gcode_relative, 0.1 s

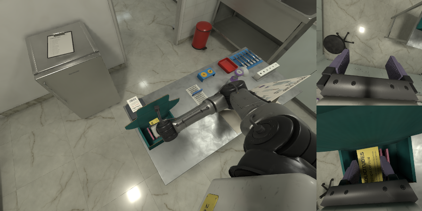R 369 -273 127, 49 -21 -85, -40 -92 0, 54. L 321 452 507, 23 -14 -96, -31 -95 6, 94. Base. Head -54 62. Camera 198 -52 874, 28 -38 -88, -81 -59 0

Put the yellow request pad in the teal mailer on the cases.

T1 G91 G1 X2.1 Y-0.8 Z-11.2 A0.0 B0.0 C0.0 S43.6
